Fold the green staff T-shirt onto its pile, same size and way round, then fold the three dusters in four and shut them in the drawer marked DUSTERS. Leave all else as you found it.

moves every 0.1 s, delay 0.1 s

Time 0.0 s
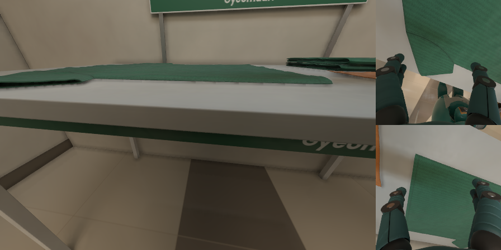C528 R534472312500600500403500475126t500425646i512574647m488574647e606428299 L431472328500600499597500524126t500575645i512426647m488426647e389427268 E486528

hold
E490496
E466486
E439475
E424469
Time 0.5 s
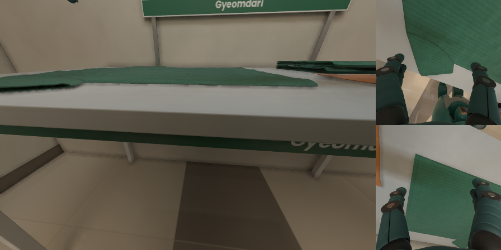C527 R530473313500600500404500471126t500425646i512574647m488574647e603428304 L427473325500600499596500529126t500575645i512426647m488426647e388427263 E477525

E431472
E456482
hold
hold
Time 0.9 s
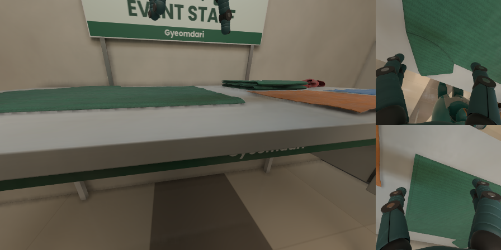C521 R500471317500600500416500446126t500425646i512574647m488574647e573427328 L397471299500600499584500554126t500575645i512426647m488426647e377426229 E466520

hold
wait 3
R500499500 L500499500
R500496500e499501502 L500496500e499501501
R500490500e497500504 L500490500e498501502
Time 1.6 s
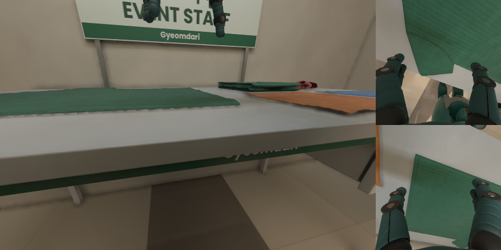C520 R498471317500600500417500444126t500425646i512574647m488574647e570427331 L396471297500600499583500556126t500575645i512426647m488426647e377426226 E466520

R500485500e497496504 L500485499e498497502
R500480499e497492503 L500479500e499492502
R501476499501500500500e496489503 L500475500e501489503
R501476500e497487502 L500475500501500501500e501486502
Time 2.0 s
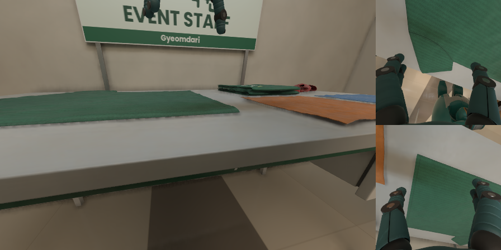C519 R503472318500600500417500444126t500425646i512574647m488574647e574432332 L401471298500600500583500555126t500575645i512426647m488426647e381431230 E466520

R500477500e498485501 L501477500e502484500
R500480500e499484500 L501480499500500500500e502484500
R500479500e499484499 L500479500e503483501
R500481500e499485499 L499480500e503483500
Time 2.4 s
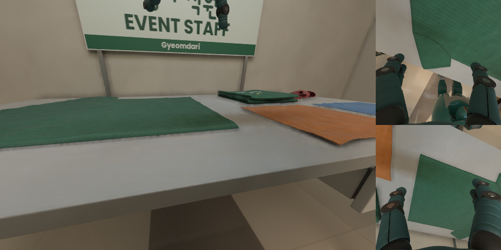C520 R502474318500600501418501443126t500425646i512574647m488574647e571437333 L400473297500600500583500556126t500575645i512426647m488426647e382436229 E466520

R500484500e500486499 L500483500e502485499
R500483500500500501500e501484499 L501483500e502484499
R500478499e500481498 L501478499e503480499
R500476499501500500500e500478497 L500475499501500501500e504478498
